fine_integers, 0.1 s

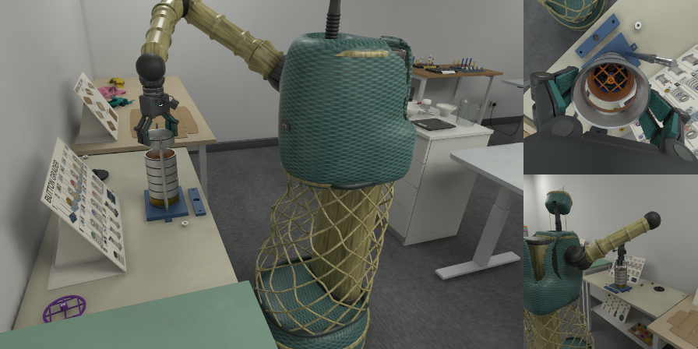R 598 -155 258, -1 0 -100, 89 46 -1, 103. Base. Camera 812 995 698, -42 -79 -45, -89 45 4
59767,-15465,25758,-16311,-26781,61,10259,0,0,0

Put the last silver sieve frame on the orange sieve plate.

59783,-15509,24834,-16313,-26778,52,9302,0,3,-2
